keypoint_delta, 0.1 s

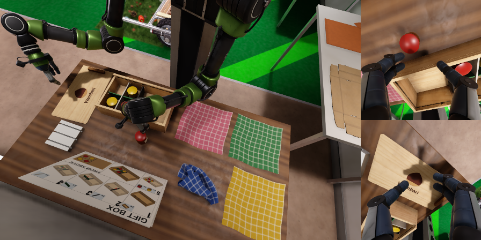R -563 683 523, 1 100 0, -43 0 90, 49, tips 0 -34 145, 12 33 147, -12 33 146. L -147 692 292, 0 100 1, -75 -1 66, 66, tips 0 42 145, 12 -41 146, -12 -41 146. Base. Camera 813, 6 91 41, 100 -7 0

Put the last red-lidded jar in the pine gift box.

R500500500t500500500i500500500m500500500 L507521468498500499507498497t500500500i500500500m500500500 B500500500
